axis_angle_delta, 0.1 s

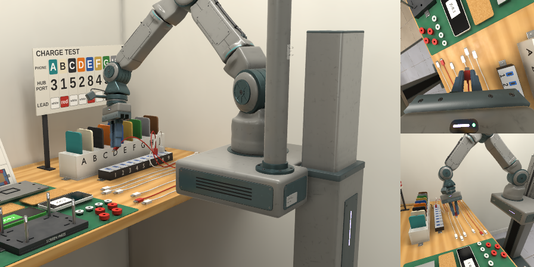R 533 72 143, -20 26 -95, 93 -25 -26, 15. Base. Camera -658 1197 503, 59 -78 -20, -80 -61 0

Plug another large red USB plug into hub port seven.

position: 2.7 -4.6 1.5; rotation: -0.90 0.16 -0.40 15.0; gripper: 0.0
base: 0.0 0.0 0.0
